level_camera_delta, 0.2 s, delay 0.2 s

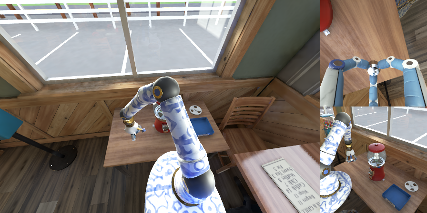R -191 733 366, 0 100 -1, -75 -1 -66, 24, tips 0 -20 131, 17 9 131, -18 10 131. Base. Head -7 49. Camera 883, 0 75 66, 100 0 0

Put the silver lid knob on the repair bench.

R488596491500525500485t500509495i487493491m514491490 B500500500
